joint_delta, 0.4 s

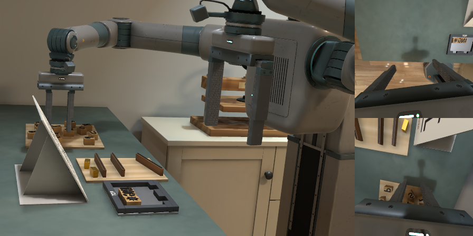R joints 90 55 -93 99 -90 87 -37, 608 -361 76, 0 1 -100, 99 -15 -1, 46. L joints 111 66 -91 106 -76 105 -138, 528 422 261, 0 0 -100, 0 -100 0, 128. Torso joints 680. Base. Camera 1073 1214 467, -47 -86 -20, -88 46 9

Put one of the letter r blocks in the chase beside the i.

R485540511325498497281500 B500500500
